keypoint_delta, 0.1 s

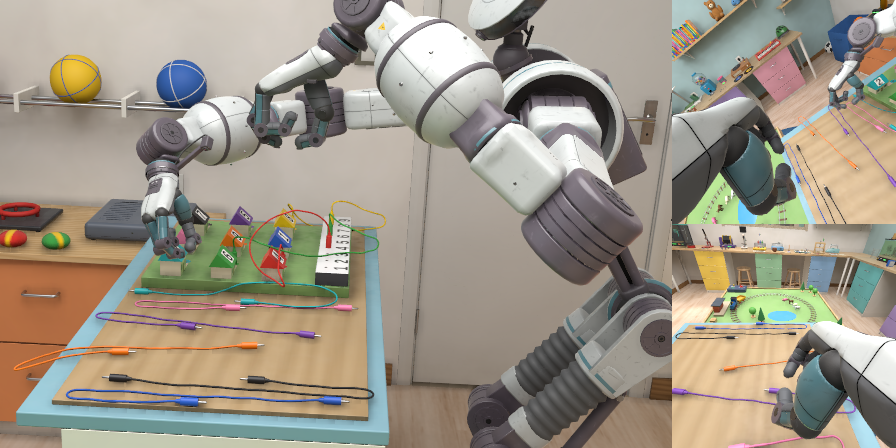R -263 552 1606, 44 88 -17, -36 0 -93, 8, tips 24 38 133, 27 78 136, 8 54 93. L -62 282 1354, 0 100 0, 99 0 -11, 8, tips 24 -39 133, 26 -79 135, 9 -54 93. Base. Camera 688, 1 28 96, 100 -5 0

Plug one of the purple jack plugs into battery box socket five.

R486542471501498500507498508t500501499i500500500m500500499 L500500500505500499496500500t500500500i500500500m500500499 B500500500
